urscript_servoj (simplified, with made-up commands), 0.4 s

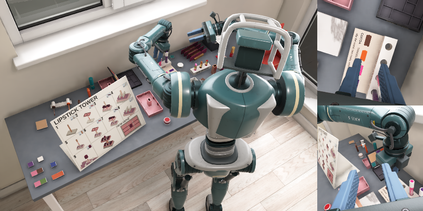R joints 91 19 -100 73 -11 43 -85, 522 109 346, -10 95 -29, 99 11 0, 38. L joints 84 31 -96 61 -95 91 -25, 561 276 163, -13 16 -98, 82 57 -1, 29. Torso joints 480. Base. Camera -692 337 1366, 60 -4 -80, -3 -100 2
right: servoj([1.5839, 0.3384, -1.7514, 1.2675, -0.1981, 0.7448, -1.4864])
right: rq_move(167)
left: servoj([1.4578, 0.5472, -1.6699, 1.0713, -1.6594, 1.5798, -0.4292])
left: rq_move(188)
set_torso([0.480])
set_base([0.000, 0.000, 0.0000])

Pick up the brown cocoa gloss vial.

right: servoj([1.5832, 0.3377, -1.7514, 1.2656, -0.1979, 0.7459, -1.4866])
left: servoj([1.4573, 0.5458, -1.6699, 1.0683, -1.6593, 1.5795, -0.4308])
set_base([-0.024, 0.043, -0.0001])
